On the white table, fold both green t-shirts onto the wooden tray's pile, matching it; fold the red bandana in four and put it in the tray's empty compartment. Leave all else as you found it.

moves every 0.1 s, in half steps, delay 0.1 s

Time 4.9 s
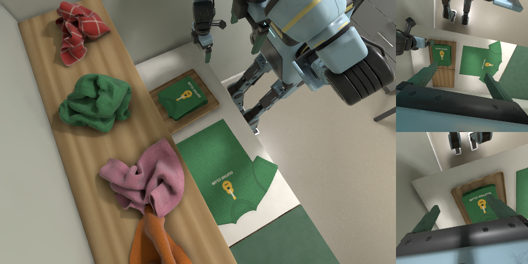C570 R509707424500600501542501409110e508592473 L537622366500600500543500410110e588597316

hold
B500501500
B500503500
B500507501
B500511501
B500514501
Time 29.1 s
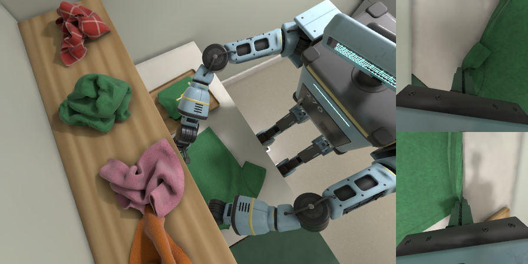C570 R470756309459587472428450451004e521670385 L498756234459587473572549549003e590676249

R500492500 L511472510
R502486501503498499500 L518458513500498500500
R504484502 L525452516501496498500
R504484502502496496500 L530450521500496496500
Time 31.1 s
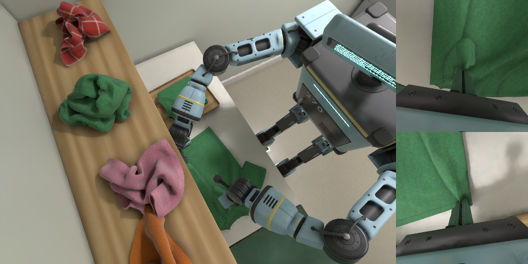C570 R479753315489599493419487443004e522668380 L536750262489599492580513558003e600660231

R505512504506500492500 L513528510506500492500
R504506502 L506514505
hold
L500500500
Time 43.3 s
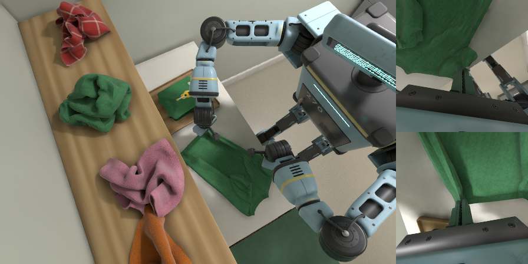C570 R514751344510599511435515425003e519660406 L580741304510599511537486592003e598658233

R492492489508500493500 L468470461514526493500
R492492489508500493500 L466474460513528495500
R490492489508500493500 L461480460514528498500
R490494489508500493500 L462488458518530500500
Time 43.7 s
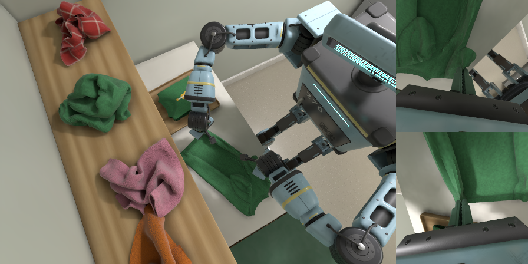C570 R513749342515597517436523427003e519660400 L572735296517597519553475581003e604656227

R490498489508500493500 L464498459519530502500
R492502489510500494500 L465506461520528505500
R490504489510498494500 L465516461520528505500
R490506489510500494500 L467524462520528505500
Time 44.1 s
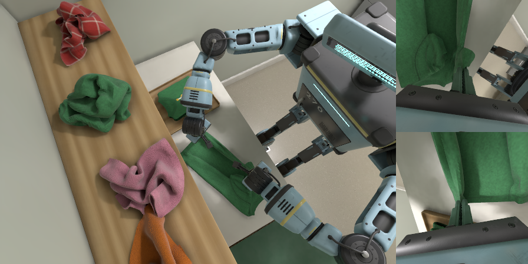C570 R511749340520595524438531428003e519662394 L565735287521594528569465564003e607660223

R491508491508500493500 L469530463519528502500
R492510489509500491500 L469532463517528501500
R490510489511500492500 L468536465512526497500
R492512489511500492500 L470540466507526490500
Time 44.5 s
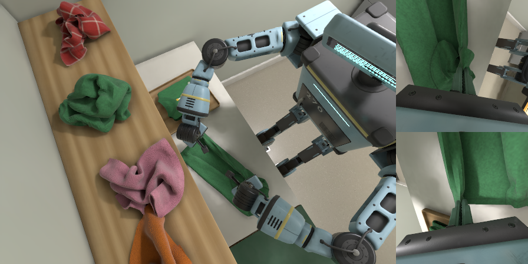C570 R509751337526592530440540431003e520665386 L558741279527589536580458543003e608668224

R491514491510500494500 L472544469501526485500
R493516492510500494500 L477546474495526482500
R494512493507500494500 L483538481495520487500
R496508494504500495500 L488526488496514489500
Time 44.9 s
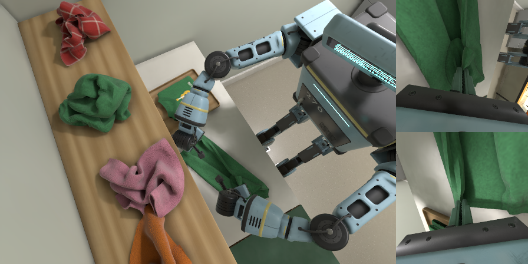C570 R507753335531588536442548434003e523670377 L552750273543585530581449528003e599675236

L494514493
hold
hold
hold
R500502500501500498500
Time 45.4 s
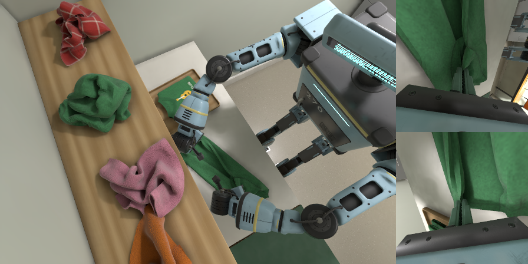C570 R506754335532587537443549434003e524672374 L551753272547584527580446525003e595678242

L498500499500502500500
L495500497
L490502493
L488502492500502500500
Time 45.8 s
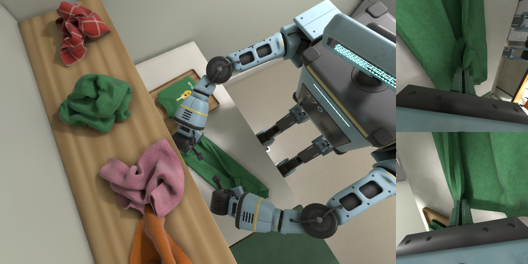C570 R506754335533587537443550435003e524672373 L551753271548584527581446525003e594678243

L488502492
L492502494
hold
hold
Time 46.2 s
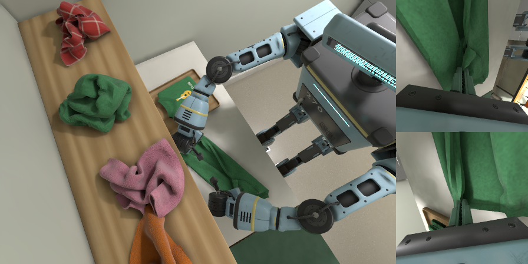C570 R506754335533587537443550435003e524672373 L548753270548584526581446524003e593678246

hold
hold
R500500500500500500530 L500500500500500500530
hold
hold
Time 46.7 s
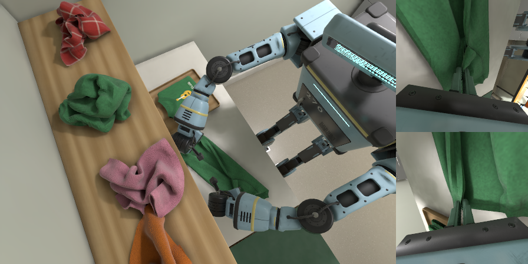C570 R506754335533587537443550435014e524672373 L548753270548584526581446524012e593678246

hold
hold
hold
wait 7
R493484492496500503506 L491484491496498503505
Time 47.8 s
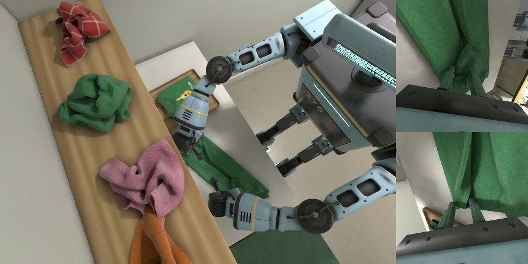C570 R506754335533587537443550435033e524672373 L548753270548584526581446524033e593678246

R485466484492500507500 L484466482492496507500
R482446483488500512500 L482444478489492515500
R486436487487502514500e483442536 L485434484485490517500e516438452
R491432491486506516500e483436545 L488428492485486517500e519432454
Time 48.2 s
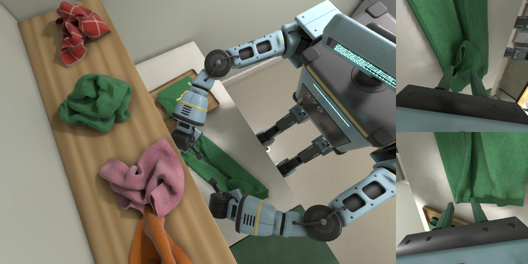C570 R504746332527591532440542432039e522667376 L545745266540589522583454531038e594673241

R497436496486510516500 L494432499485482517500
R501440498486514516500 L497436501483478517500
R502442496486516516500 L498438504484478515500
R504448500487518514500 L498442508486478516500
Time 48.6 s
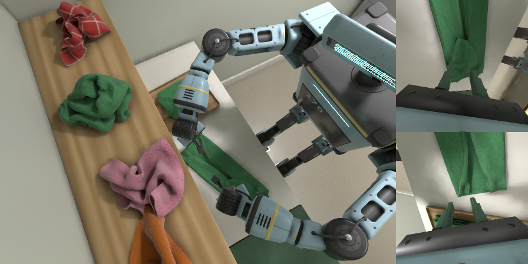C570 R503732331518596520430527433039e519655386 L544730266526595516583470547038e599659232

R506450501488518512500 L499446511486476516500
R510452502489518515500 L500448513486476516500
R513454506489518515500 L502450519487478514500
R516458508488518512500 L504450524487478514500
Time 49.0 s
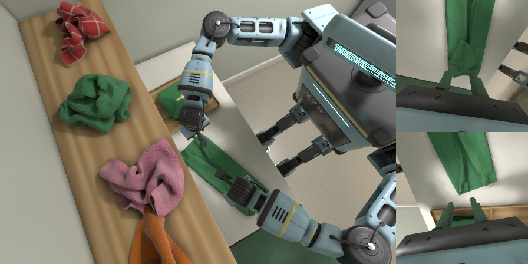C570 R505722331509599509420513442039e519647396 L544719269512599509576486563038e603649228

R518460509488518512500 L505452527487478514500
R518468509490514511500 L506462525490482513500
R514478507494508508500 L506474520491488509500
R508490502498504504500 L504488511
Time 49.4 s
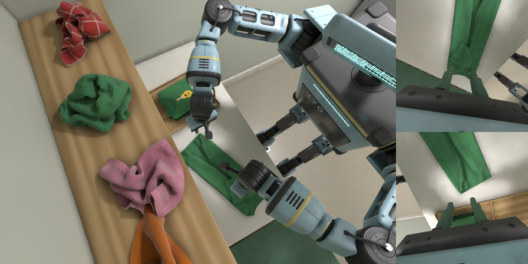C570 R509714333501600501413501450039e520642406 L545710274501600501567499574038e604640228

hold
hold
hold
B500501499
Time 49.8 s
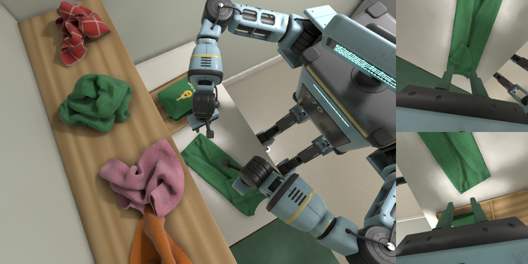C570 R509714333500600500413500451039e521641407 L545709275500600500566500575038e604639228

B502503492
L500500500 B504507481
B505508477
B503505486
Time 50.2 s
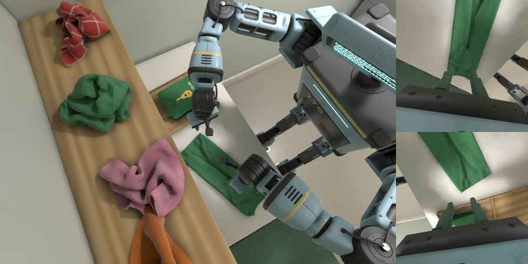C570 R509714336500600500411500455039e522641408 L543709277500600500569500573038e601639228

B501501496
B500500499
B501501497
B501502495
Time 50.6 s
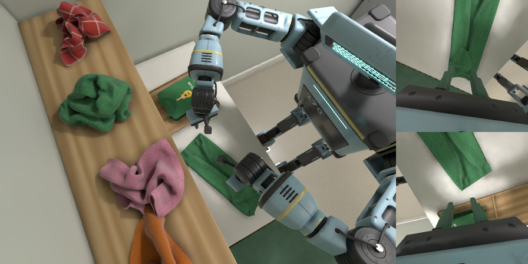C570 R508714337500600500410500456039e524641410 L541709278500600500570500571038e598639228

B502502493
B502503492
B502503491
B502504489
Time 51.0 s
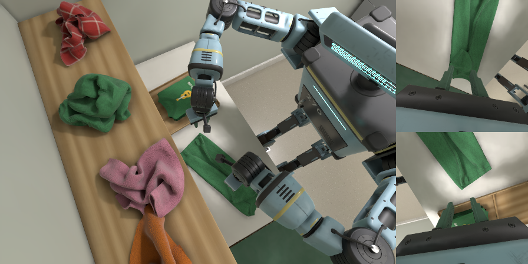C570 R508714338500600500409500458039e525641411 L539709278500600500571500570038e595639227

R500500500 B503504488
B503505487
B503505486
B503505485
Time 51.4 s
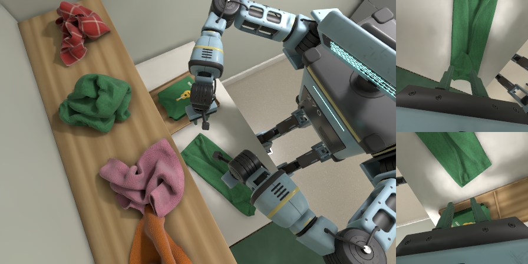C570 R507714341500600500408500461039e527641413 L537709280500600500574500567038e591639227

B503506484
B504506483
B504506483
B504506483
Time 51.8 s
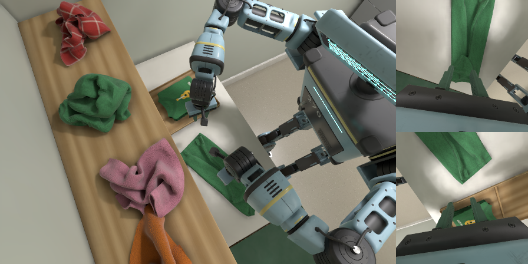C570 R507714345500600500406500466039e530641416 L534709282500600500577500564038e585639227

B504506482
B504506482
B504506482
B504506482
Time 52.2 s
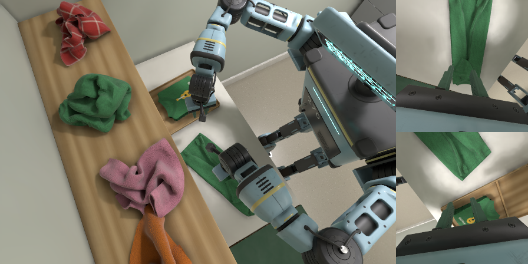C570 R507714349500600500404500470039e533641419 L530709285500600500580500560038e579639227

B504506482
B504506483
B503506484
B503506484
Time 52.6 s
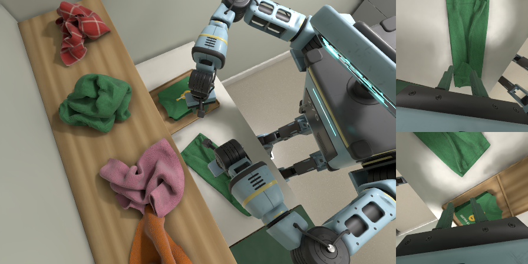C570 R507714353500600500403500476039e537641421 L526709288500600500583500555038e572639228

B503505485
B503505486
B503505487
B503504488
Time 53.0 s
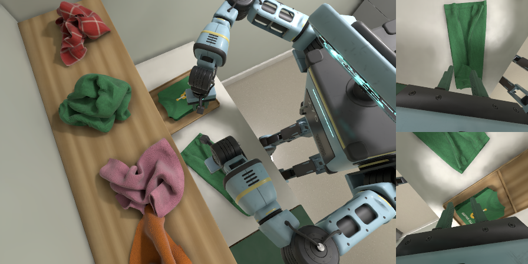C570 R507714357500600500402500480039e540641424 L524709291500600500586500551038e567639228

B503504489
B502503490
B502503492
B501502494
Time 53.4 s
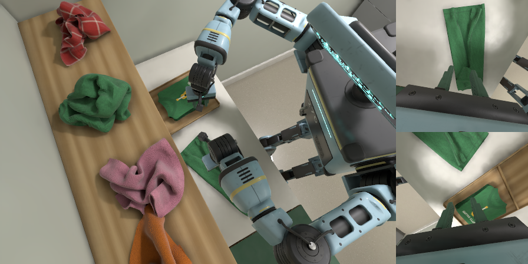C570 R507714359500600500401500484039e543641425 L522709293500600500587500549038e562639229

B501502495
B501501496
hold
hold
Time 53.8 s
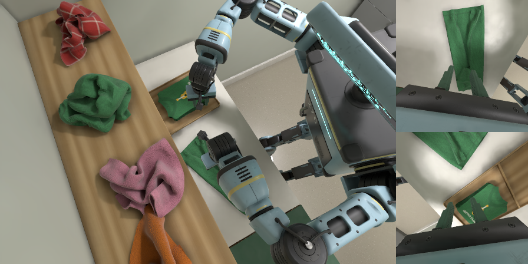C570 R507714360500600500401500485039e544641426 L521709294500600500588500547038e560639229

hold
hold
hold
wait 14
R500506500e498514504 L500506500e499512497
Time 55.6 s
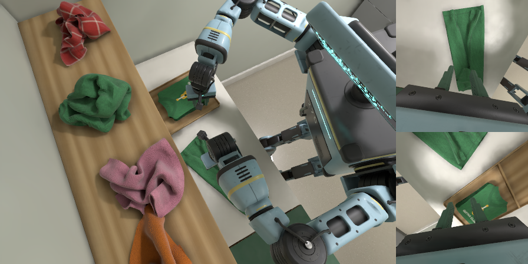C570 R507714360500600500401500485039e544641426 L521709294500600500588500547038e560639229

R502522501501500498500e493556510 L500522500501500498500e494548490
R502540501e491598515 L502540501e487586485
R501552503e491616515 L501552498e485604484
R497548501e492610512 L498546499e488600488
